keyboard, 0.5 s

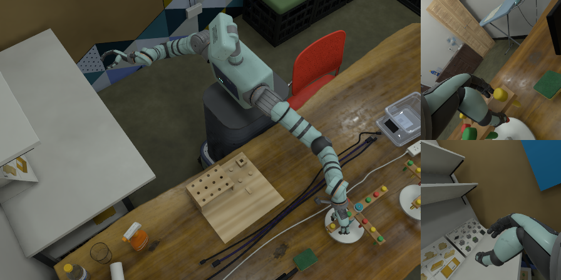R -550 1459 1283, -80 23 -55, -59 -15 80, 42, tips 13 12 104, 18 67 105, 3 67 105. L 475 1583 501, 0 100 0, -43 0 90, 45, tips 13 -10 105, 17 -68 106, 4 -67 105. Base. Camera 1809, -2 87 50, 100 3 0

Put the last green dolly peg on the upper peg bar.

L> a12 r71 w10
